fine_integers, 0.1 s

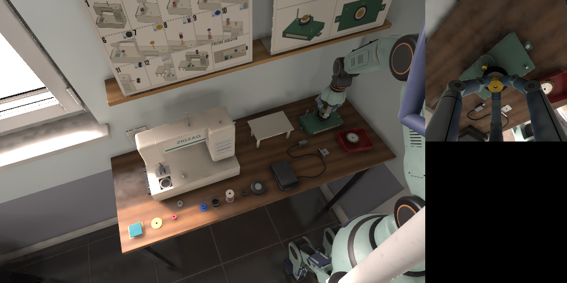R 510 -135 841, 0 0 -100, -93 -38 0, 21, tips 0 -19 146, 16 9 146, -15 9 146. Base. Camera -41 505 1740, 53 -11 -84, -30 -95 -6
50964,-13469,84119,-26075,17519,-76,2051,0,-1911,14558,1573,874,14584,-1510,915,14575,0,0,0

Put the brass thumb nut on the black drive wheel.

51070,-13463,84027,-21870,22564,-75,545,0,-1311,14258,973,374,14284,-910,215,14275,2,13,-1
